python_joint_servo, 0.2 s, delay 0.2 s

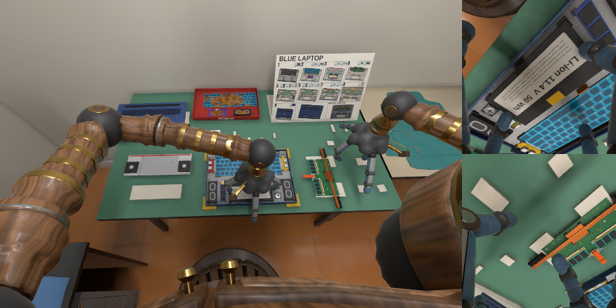R joints 98 79 -109 118 71 -79 -58, 447 -557 89, 0 0 -100, 15 99 0, 77, tips 0 -54 179, 146 0 158, 0 42 179, -146 0 157. L joints 7 69 -107 112 61 -84 12, 408 -150 37, 5 0 -100, 14 99 0, 143, tips 0 83 180, 116 0 177, -1 -79 179, -116 0 177. Torso joints 386. Base. Head -10 58. Camera 103 -17 815, 52 -9 -85, -17 -98 0
right.servo_j([1.709, 1.380, -1.897, 2.059, 1.241, -1.381, -1.011])
right.gripper.move(0.077)
right.move_thumb(0.000, -0.054, 0.179)
right.move_index(0.146, 0.000, 0.158)
right.move_middle(0.000, 0.042, 0.179)
right.move_ring(-0.146, 0.000, 0.157)
left.servo_j([0.116, 1.203, -1.875, 1.952, 1.057, -1.457, 0.213])
left.gripper.move(0.143)
left.move_thumb(0.000, 0.083, 0.180)
left.move_index(0.116, 0.000, 0.177)
left.move_middle(-0.001, -0.079, 0.179)
left.move_ring(-0.116, 0.000, 0.177)
torso.move(0.386)
base.move(0.000, 0.000, 0.000)
head.move(-0.175, 1.013)

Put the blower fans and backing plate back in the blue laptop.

right.servo_j([1.709, 1.381, -1.897, 2.060, 1.240, -1.381, -1.011])
right.gripper.move(0.053)
right.move_thumb(0.000, -0.038, 0.176)
right.move_index(0.143, 0.000, 0.160)
right.move_middle(0.000, 0.028, 0.174)
right.move_ring(-0.144, 0.000, 0.159)
left.servo_j([0.122, 1.196, -1.864, 1.929, 1.094, -1.454, 0.187])
left.gripper.move(0.127)
left.move_thumb(0.000, 0.051, 0.176)
left.move_middle(0.000, -0.033, 0.171)
